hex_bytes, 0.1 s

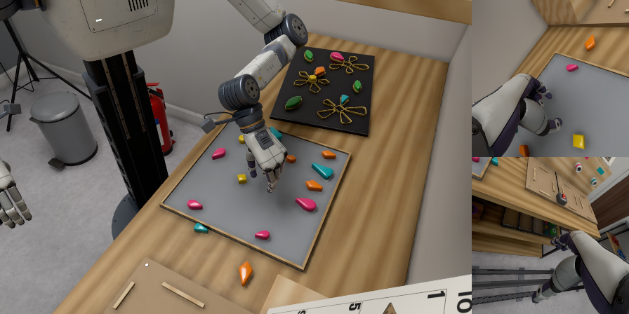R -508 639 476, 0 100 0, 60 0 -80, 96, tips 15 -12 123, 21 106 124, 4 106 125, -13 107 122, -28 104 102. L 52 659 542, 0 100 0, -62 0 78, 28, tips 15 -17 124, 15 -77 125, 6 -43 75, -10 -41 66, -21 -39 59. Base. Camera 724, -1 73 69, 100 2 0

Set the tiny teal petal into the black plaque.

8008008008008008000008008008008008008008008008008008008008008008009358208027FF806741B64800800800800800800800800800800800800800800800800800800
